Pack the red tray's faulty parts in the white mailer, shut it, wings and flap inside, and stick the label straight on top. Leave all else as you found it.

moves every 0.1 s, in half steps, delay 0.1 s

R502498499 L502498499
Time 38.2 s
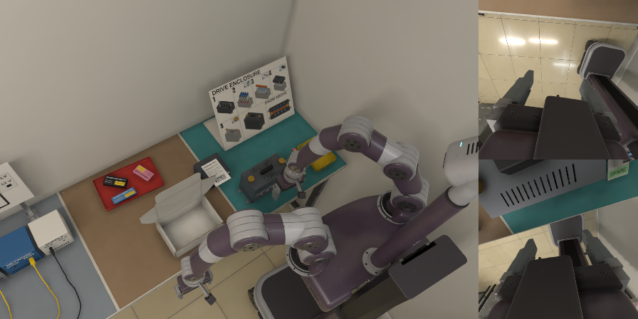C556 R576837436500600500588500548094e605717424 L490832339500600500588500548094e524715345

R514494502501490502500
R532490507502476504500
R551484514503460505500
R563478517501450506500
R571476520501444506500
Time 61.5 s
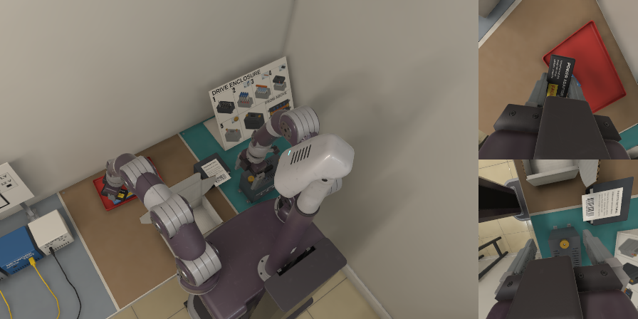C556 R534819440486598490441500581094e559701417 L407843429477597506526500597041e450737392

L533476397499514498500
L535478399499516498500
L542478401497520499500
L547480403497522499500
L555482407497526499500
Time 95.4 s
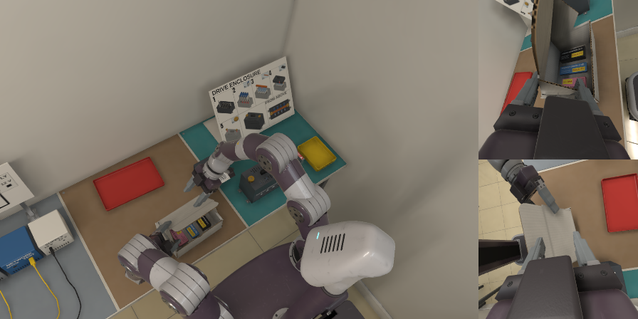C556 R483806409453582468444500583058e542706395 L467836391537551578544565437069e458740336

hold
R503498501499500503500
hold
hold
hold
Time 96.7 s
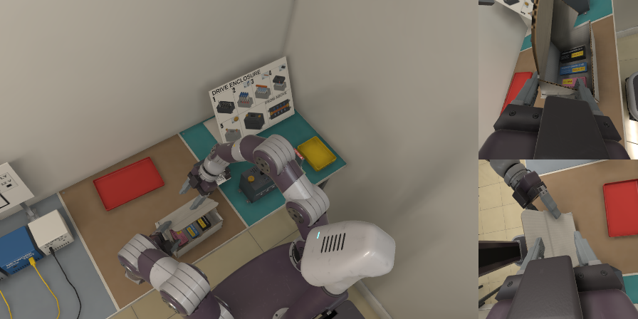C556 R481806407453582467443500582061e541706394 L467836391537551578544565437069e458740336

R516524472
R518522477
R518522479
R517522482
R515528482
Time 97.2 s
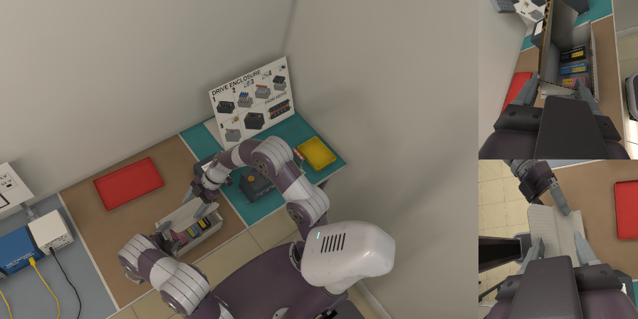C556 R484812401454582465439500579061e540708394 L467836391537551578544565438069e458740336

R514534485
R511538488 L502498499
R506538494502498499500
R502538499505498503500
R499536504511500507500
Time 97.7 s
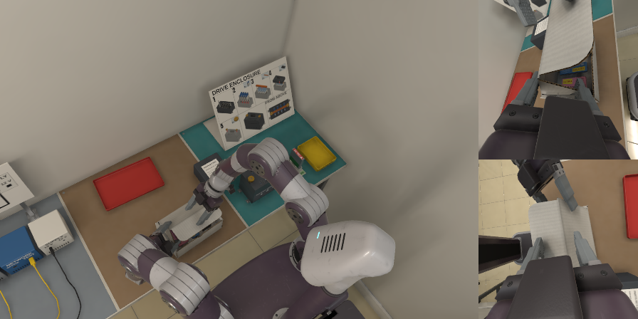C556 R487821398455582465439500579061e538712396 L467836391536550578543565438069e458741336

R495532510511500509500
R492528513511500507500
R489526516503500501500
R489524516496500495500
R490518516494500494500
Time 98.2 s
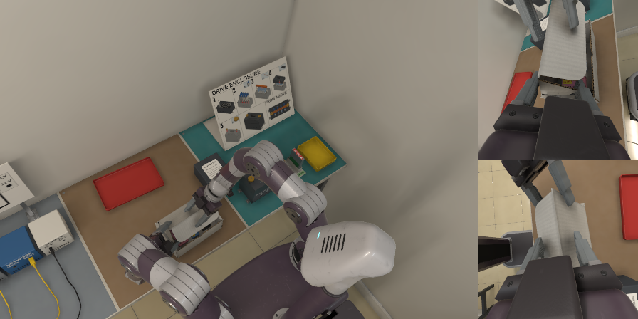C556 R485828400450581470438492578061e535719398 L467836391536551578543565438069e458741336

R494512513492502494500 L502498499498500501519
R496506508
hold
hold
L501496496
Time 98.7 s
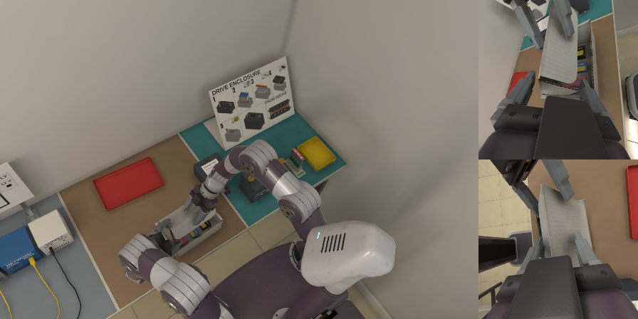C556 R483832403454582465439500579061e533723401 L467836391536551578543565437088e458740336

L494486481
L484476463500498500497
R502504499503500501500 L468466449499490509500
R505510496506500504500 L454464444496478520500
R506516492511500509500 L446472452496466531497
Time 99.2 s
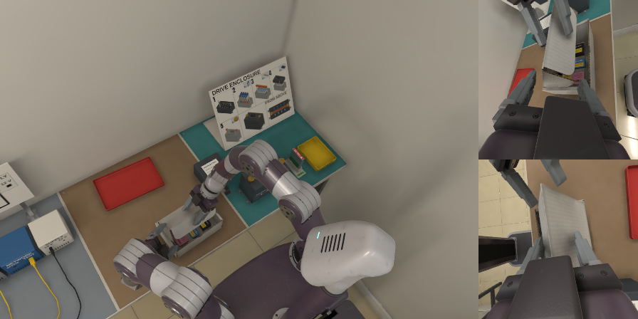C556 R483832403454582465438499579061e533723401 L463832384532553579544565438085e457735330

R509524489517500513497 L446482465494460538500
R510528486523500518508 L446488471492456540497
R511530488525500519500e504510488 L447490473490454541500e549478496
R511528488525500517500e498510494 L448490471490454541497e535486511
R509526491519500513490 L449490468492456539500e527494523
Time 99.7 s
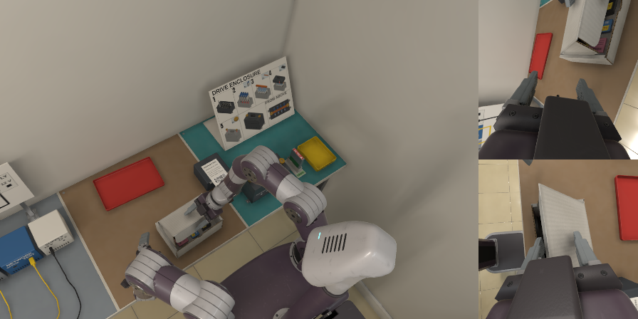C556 R485837401444580477440480577060e534726398 L450827375490559580542576449079e468725322

R508522491511500507500 L459490471492462534497e518502528
R509516491503500501508 L472490478494472525500e512504530
R510510491497500497500 L484492489497484516497
R508508491491500492500
R510506486480500484500 L501500497501498502497
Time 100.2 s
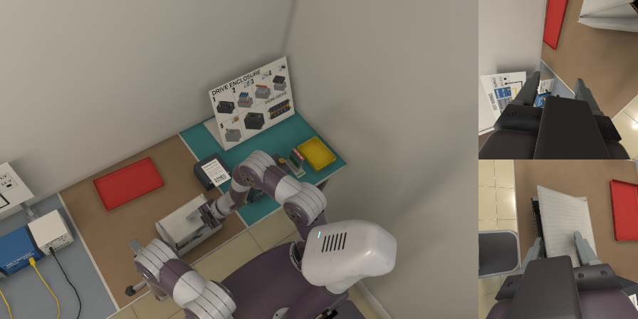C556 R486843399438577486442466574061e534730397 L439825369449555567534584457070e472725327

R515504482474500479521
R517510482480500485500 L502498499500500500497
R515518482492500494506
R515522482
R512520485
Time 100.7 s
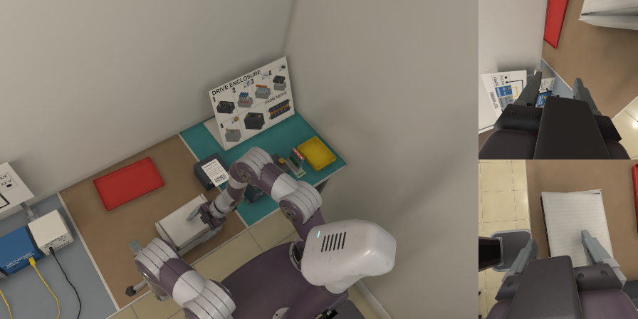C556 R489845395446581475439483578089e532730400 L439825369449554566534584457064e472725328

R506518492
R504516494
R503510497
hold
hold
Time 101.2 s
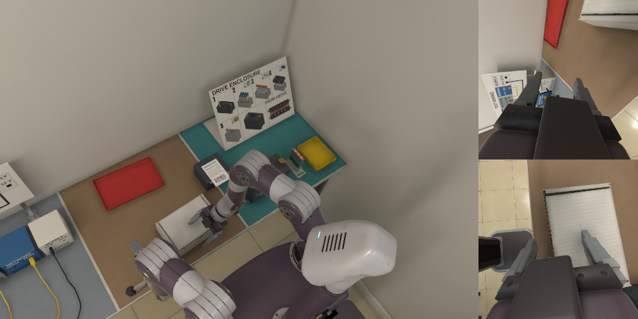C556 R491849393446581475439483578089e531734400 L439825369449554566534584457064e472725328

hold
hold
L504498499
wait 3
R504478499 L520498516
R508454506499500498489 L542498537
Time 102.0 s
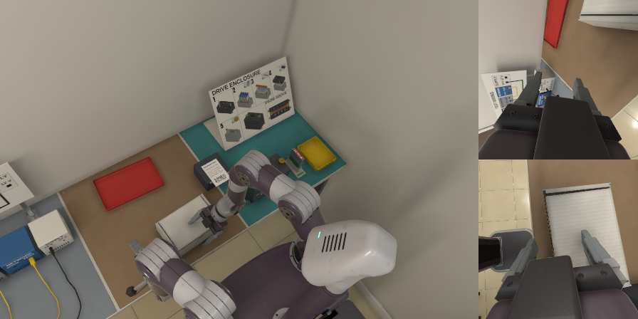C556 R491849393446581475439484578089e531734400 L440825369449554566534584457064e472725328

R528442527 L562496553
R552444548500500500478 L571496563
R568448564 L575498568499502503500
R571452569500500500466 L578500569
R571454569 L578498569
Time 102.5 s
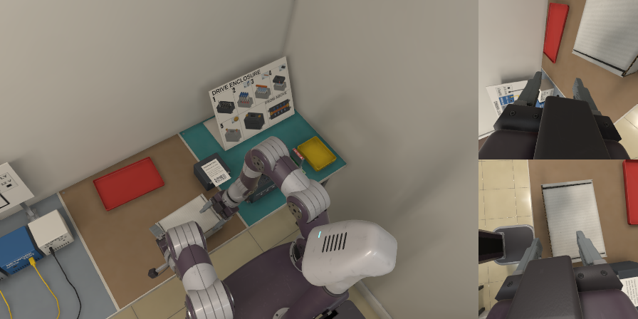C556 R502835404446581475440484578056e541722404 L457825385448554566533584457064e487725340

R569456570500500500489 L578498569
R571460569 L575498568
R574464570500498500487 L576498570
R576468572 L576500570500502500500
R576474572502500499488 L576500570
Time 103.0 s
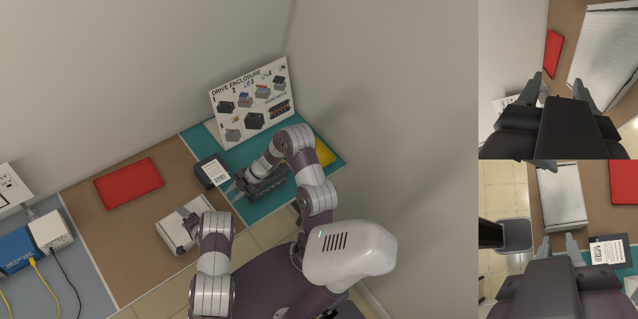C556 R521825423446580475439483578030e559714412 L478824404448554566533584457064e505726349

R577482573 L575500568
R577488573502500499490 L575502568499504498500
R575490572 L573504568
R571492567499500498494 L571508569
R558494554 L571512569
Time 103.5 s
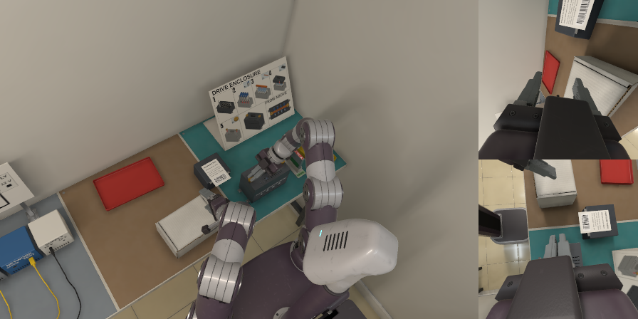C556 R541821442446580476440483578000e575715419 L498826423450555567533584456064e519731357

R542496539502500499500 L569516570
R521496520 L566518566
R508498506 L561518562
L548514549
L533510535502504499500
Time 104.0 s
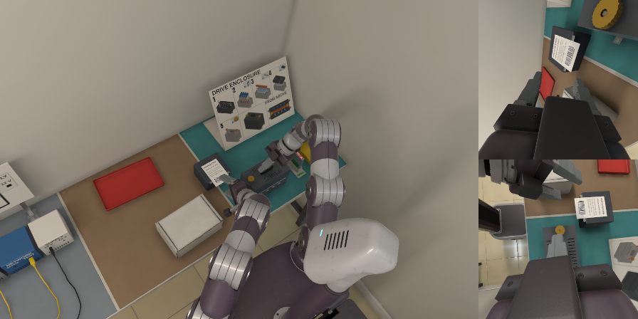C556 R549821450446580476439483578000e580718422 L516831442450555567533584456064e530742365

L515504518
L501500504
hold
hold
hold
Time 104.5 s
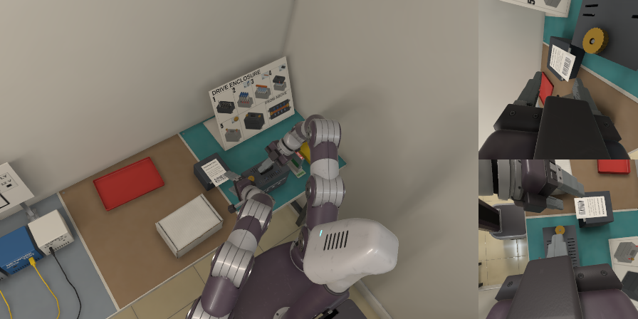C556 R549821450446581476439483578000e580718422 L520832445451555568532584456064e532746367

hold
R497496497 L497498497
L495498497
R496498495
hold
hold
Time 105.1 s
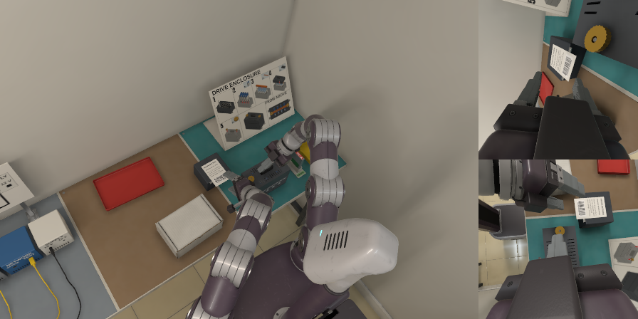C556 R548821450446581476439483578000e580718422 L519832445451555568532584456064e531746367

hold
L492516509
L484534522500502500500
R499498498 L477544531
L476542535500502500500
L477534533
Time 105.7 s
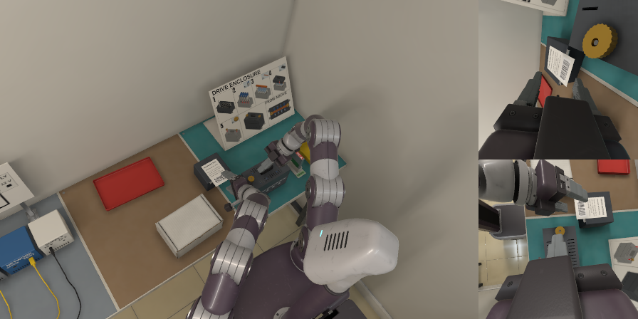C556 R548821450446581476439482578000e580718422 L516838450451555568532584456064e529753370

L481524525502502499460
L487510513502502499460
L496502501500502500460
L499496498500500500466
hold
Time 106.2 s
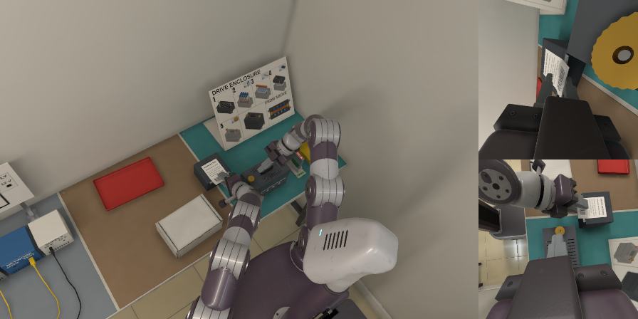C556 R548821450446581476439482578000e580718421 L512844456452555569531584455024e526761372

hold
L499494498e499502496
L501476497e497488492
L503454495
L506434492
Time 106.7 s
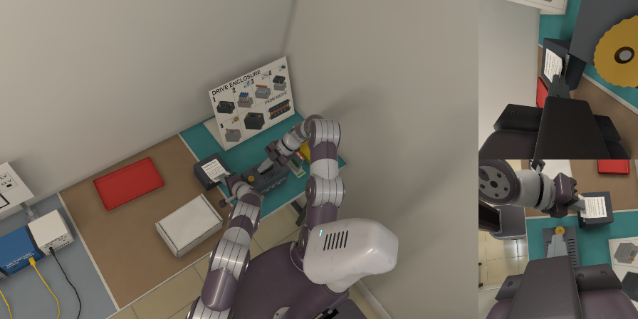C556 R548821450446580476439483578000e580718422 L512842456452555568532584455000e526760372

L503422489500502500500
L494418483500512500500
L482424470500524500500
L467442456502540499500
L458464444502552499500
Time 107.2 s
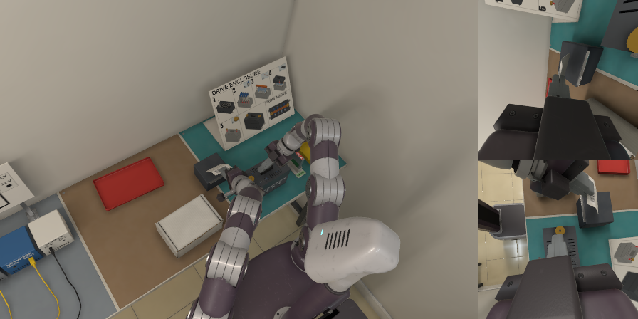C556 R549821450446580476439483578000e580718422 L511823452458554573527584453000e523740367

L455480435500558500500
R499498496 L457486434498558501500
R485498486 L457492434497558499500
R468500473 L458498432499558498500
R446500457 L457506428499558498500
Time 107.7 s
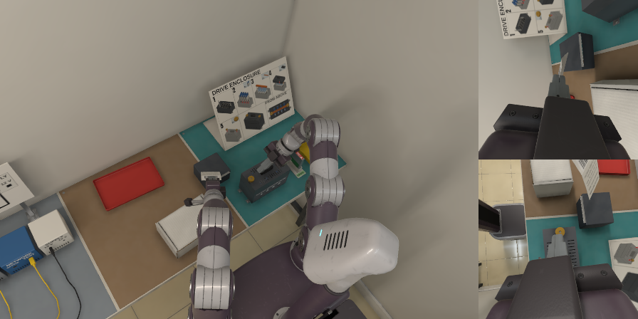C556 R547821449446580476439483578000e579717422 L500817437498554584500584446000e502728352

R429500444 L456510426499560498500
R420504436 L456516424499562496500
R419508432 L455520422499562496500
R422514435 L458524423499560498500
R427520438 L458526425499558498500
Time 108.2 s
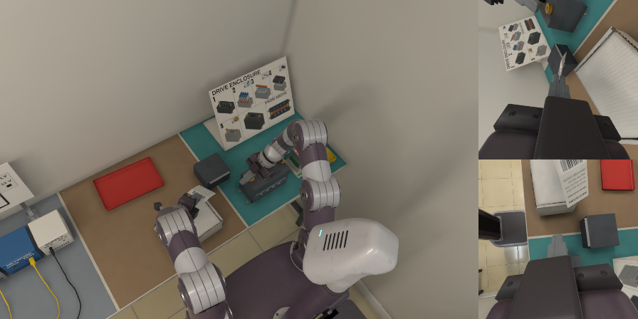C556 R529822435446581476439483578000e567714416 L488820418542554573472584453000e478728348

R441520450 L464522436499548498500
R458518463 L471516451500536500500
R478510478 L486510471498522501500
L496504487
R501498497
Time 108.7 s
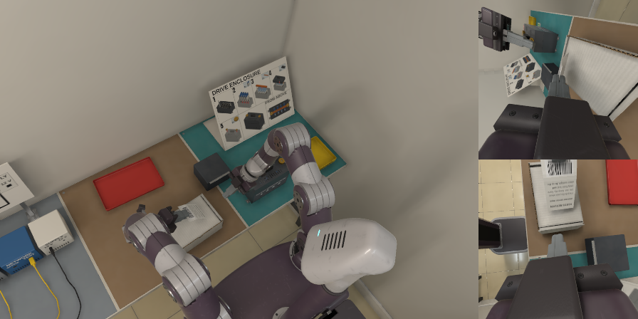C556 R515827423446581476439483578000e557716413 L479826404566554552457584467000e463735348

hold
hold
hold
L502498499
L504498499
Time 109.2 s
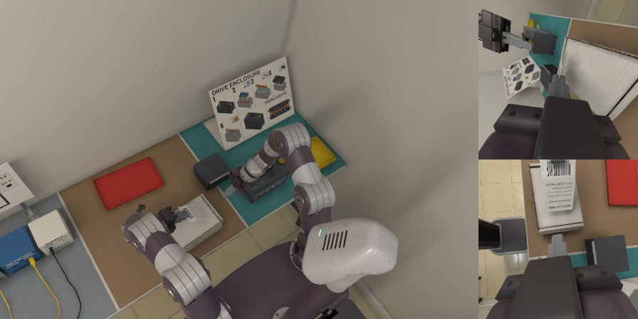C556 R515827423446581476439483578000e556716413 L479826404566555551457584466000e463735348

hold
hold
hold
R481504487 L497518492
R458510476497500499500 L496538487
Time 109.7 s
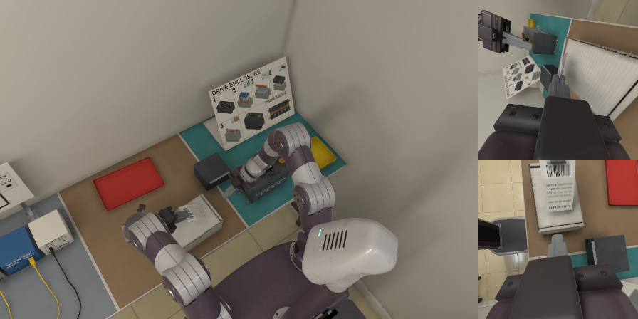C556 R514827423446581476439483578000e557716413 L479826404566555551457584466000e463735348

R436516464495500497500 L491548484
R421518459495500497500 L486550484
R415520454497500497500 L484546484
R415522452497500497500 L487542485
R422528454 L487534485
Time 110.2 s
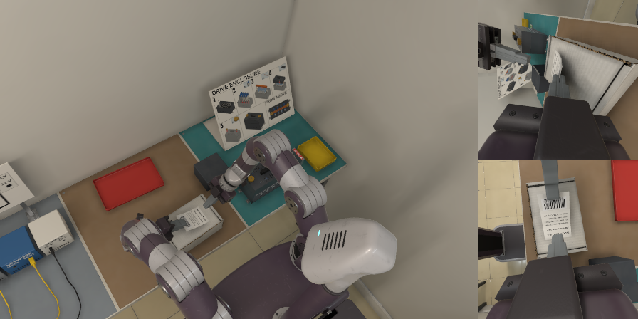C556 R495833413449582473439488578000e543720409 L476839400567554551457584466000e459745348

R429532458497500499500 L490526489
R449538468498502501500 L496512493
R472542480
R491536492 L502498499
R502528499
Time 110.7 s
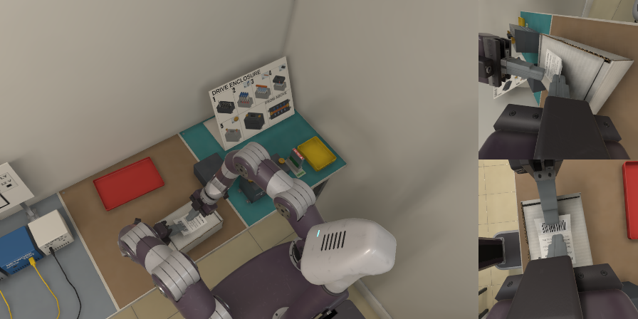C556 R481843405450582471439490579000e530730404 L474844399566555551457584466000e456750348

R504516501
hold
R502498499500500500500
hold
hold
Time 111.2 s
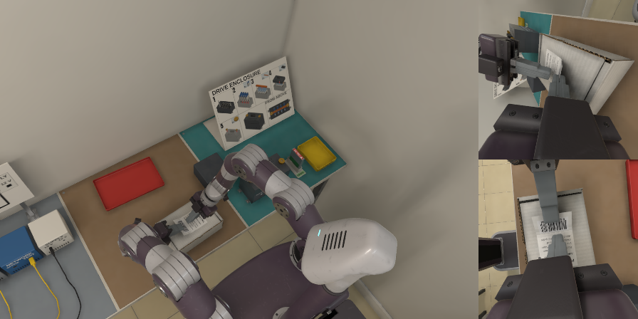C556 R482846405450581472439490579000e529733405 L474844399566555551457584466000e456750348

hold
hold
R504498499
R504498501
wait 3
R501502497
R502504499
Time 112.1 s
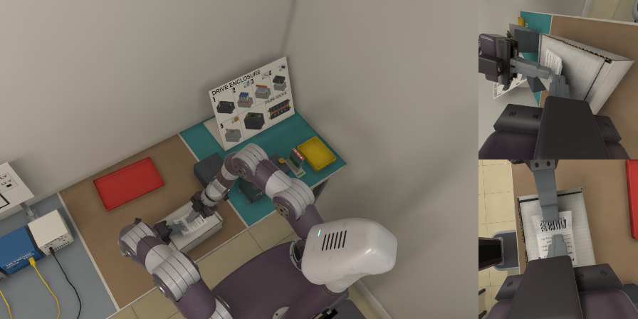C556 R482846405449581472439490579000e529733405 L474844399566555551457584466000e456750348

R502502499
hold
hold
R502502499
R502504499
hold
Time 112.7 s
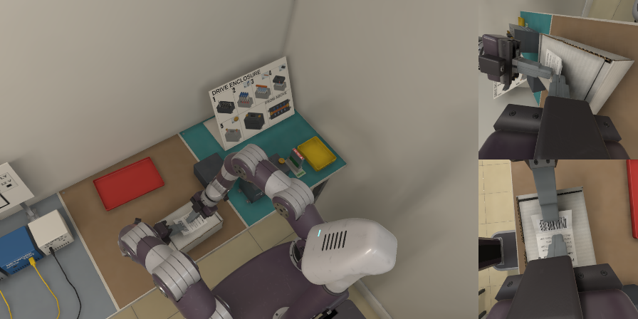C556 R482847405449581471439490579000e529734405 L474844399566555551457584466000e456750348

hold
L502498499500500500513
hold
hold
hold
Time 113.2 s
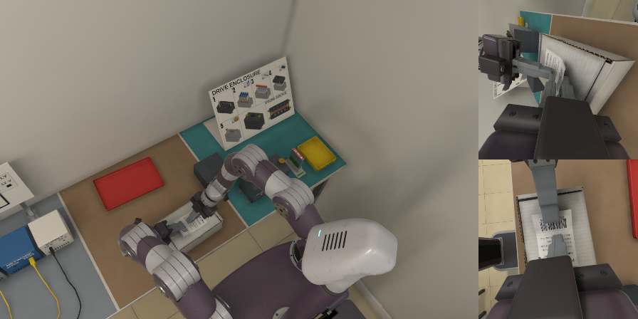C556 R482847405449581471439490579000e529735405 L474844399566555551457584466013e456751348

L493492492
L484484484
R501494497 L473474477500500500508
R499482496 L465462471
R508476504 L460450467502502499521
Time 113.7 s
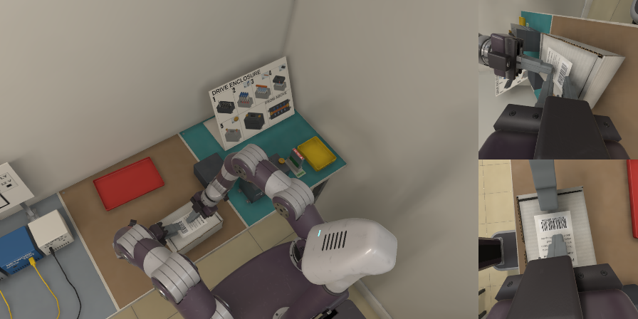C556 R482847405449581471439490579000e529734405 L469840395566555552457584466021e454748345

R532482519 L453440461
R539498527 L451436461500500500519
R527516518 L454438463
R513522508 L462448468499502498509
R506514504 L468460475
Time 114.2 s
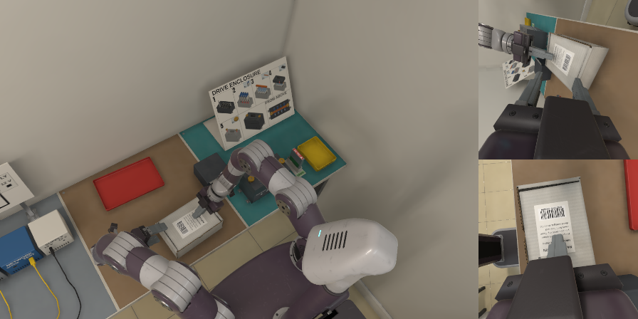C556 R488846410449581471439490579000e533733408 L457825385565555552457584467070e450737336

R502500499 L480474484
R499484496 L493486492
R482476483
R456478464
R439486451
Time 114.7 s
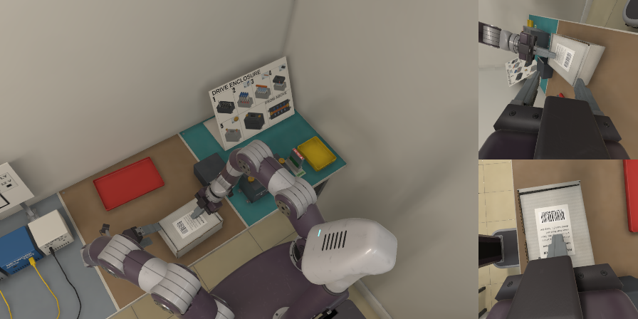C556 R485844408449581472439490579000e532732407 L453821382566554552457584467070e448733332

R436496446
R452508457
R479518480
R497520497
R505514503
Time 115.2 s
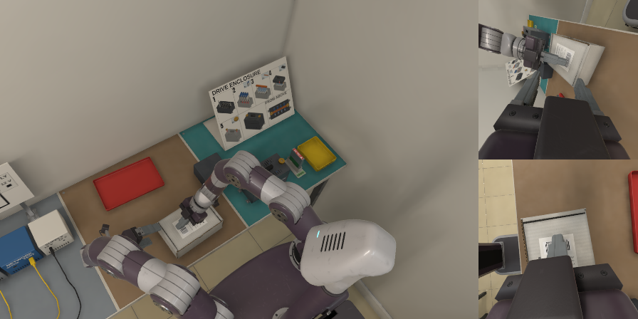C556 R473846398450582472439490579000e524733399 L453821382566554552457584467070e448733333

R507498502
R504482499
R504466501
R510452505
R527446516501500502510
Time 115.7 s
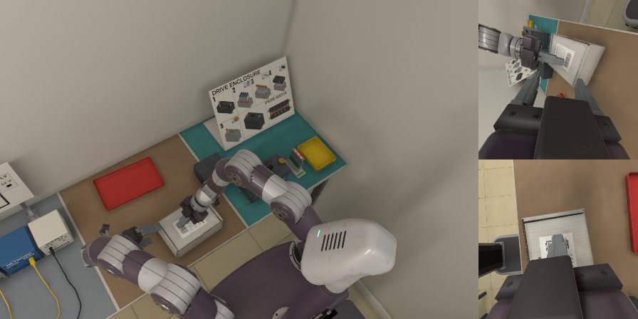C556 R473842399450582472439490579000e524732399 L453821382566554552457584467070e448733333

R550442530
R571450542503498501524
R584464550503498501500
R589474553503500501517
R592478554503500501500
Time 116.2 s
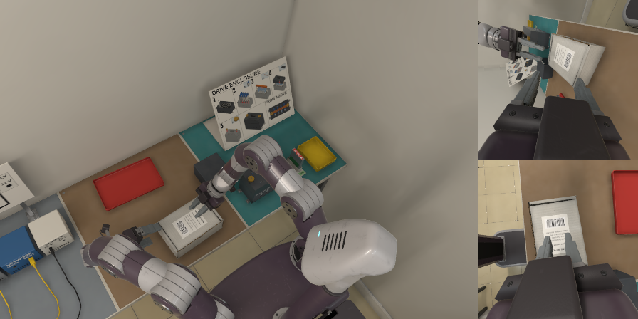C556 R489830409448581473439487578042e536720403 L453821382567554552457584467070e448733333

R591480552503500503517
R590480550505500503500
R580482545504500501509
R564484536
R541490522
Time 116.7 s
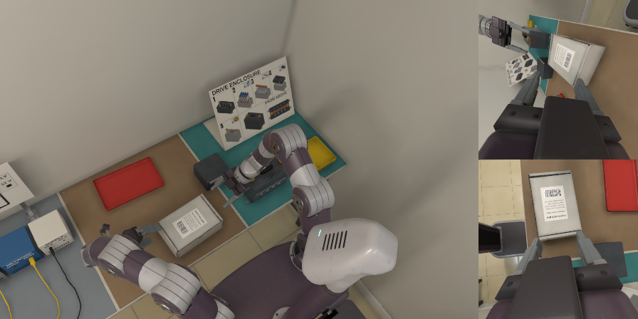C556 R511825422446580476440483578071e553714411 L453821382566554552457584467070e448733333

R518496511
hold
hold
hold
hold
hold
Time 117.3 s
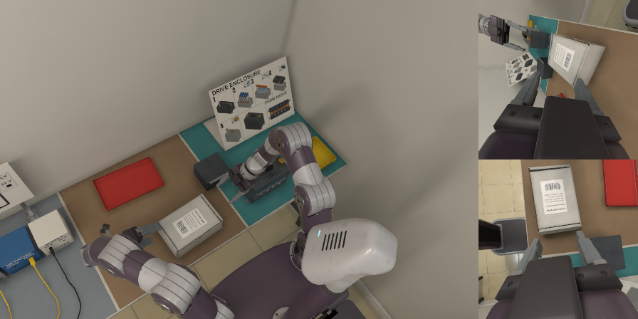C556 R515824424446581476440483578071e557713412 L453821382566554552457584467070e448733333

L504498499
hold
hold
L502498499
hold
hold
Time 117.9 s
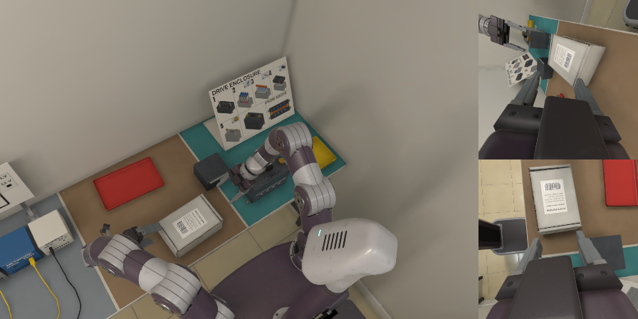C556 R515824424446581476440483578071e557713412 L453821383566554552457584467070e448733333

hold
hold
hold
hold
hold
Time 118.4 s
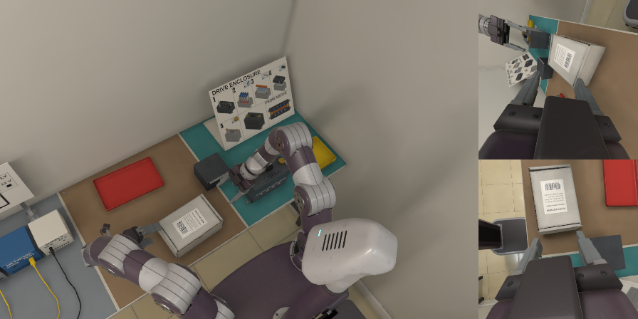C556 R515824424446581476440483578071e557713412 L453821383566554552457584467070e448733333

done
